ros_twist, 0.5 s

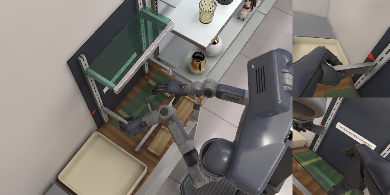R 475 -46 974, 44 32 -84, 81 27 53, 96, tips 15 -12 123, 21 106 124, 4 107 126, -13 107 122, -28 103 103. L 564 175 990, 81 3 -59, -1 -100 -6, 0, tips 14 -40 124, 18 -52 125, 4 -52 124, -12 -47 120, -27 -55 109. Base. Camera 29 594 2528, 30 -34 -89, -81 -58 -5

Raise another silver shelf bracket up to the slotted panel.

right_twist: {linear: {x: 0.000, y: 0.000, z: 0.000}, angular: {x: 0.00, y: 0.00, z: 0.00}}
right_gripper: {position: 0.096}
right_thumb: {thumb_x: 0.000, thumb_y: 0.000, thumb_z: 0.000}
right_index: {index_x: 0.000, index_y: 0.000, index_z: 0.000}
right_middle: {middle_x: 0.000, middle_y: 0.000, middle_z: 0.000}
right_ring: {ring_x: 0.000, ring_y: 0.000, ring_z: 0.000}
right_little: {little_x: 0.000, little_y: 0.000, little_z: 0.000}
left_twist: {linear: {x: 0.012, y: 0.000, z: -0.002}, angular: {x: 0.00, y: 0.00, z: 0.00}}
left_gripper: {position: 0.000}
left_thumb: {thumb_x: 0.000, thumb_y: 0.000, thumb_z: 0.000}
left_index: {index_x: 0.000, index_y: 0.000, index_z: 0.000}
left_middle: {middle_x: 0.000, middle_y: 0.000, middle_z: 0.000}
left_ring: {ring_x: 0.000, ring_y: 0.000, ring_z: 0.000}
left_little: {little_x: 0.000, little_y: 0.000, little_z: 0.000}
cmd_vel: {linear: {x: 0.000, y: 0.000}, angular: {z: 0.000}}
